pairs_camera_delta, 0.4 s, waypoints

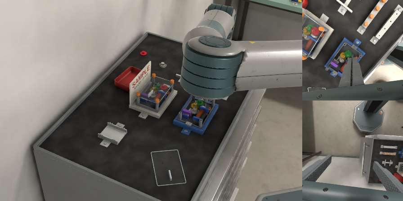R 418 -549 1318, -3 75 66, -53 55 -65, 128. L 166 -13 1226, -3 75 66, 95 -18 25, 1. Base. Camera 858, 3 -75 -66

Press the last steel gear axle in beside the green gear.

R: position x=+0 y=+0 z=-1 | L: position x=+0 y=+15 z=+13 rotation rx=+0.0 ry=+0.0 rz=+0.1 grip=-1 | base forward=+0 left=+0 turn_left=+0.0
